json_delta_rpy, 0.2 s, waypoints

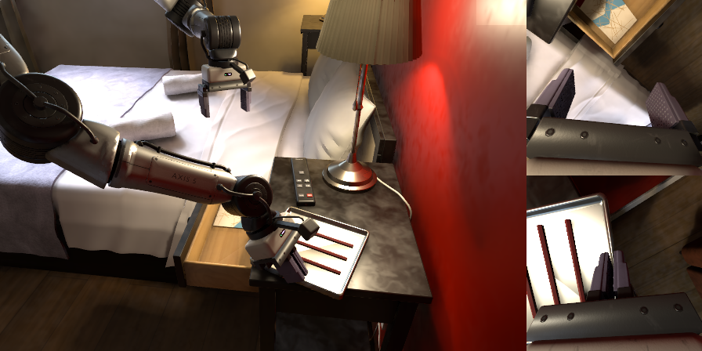R 645 -279 26, 54 -20 -82, -34 -94 0, 5. L 443 79 185, 1 -12 -99, -83 -56 6, 94. Camera 659 -754 557, -12 82 -56, 99 14 -1

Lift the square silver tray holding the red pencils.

{"right": {"position": {"x": 0.0, "y": 0.0, "z": 5.0}, "grip": 0.00}, "left": {"position": {"x": -0.2, "y": 0.2, "z": 0.0}}}
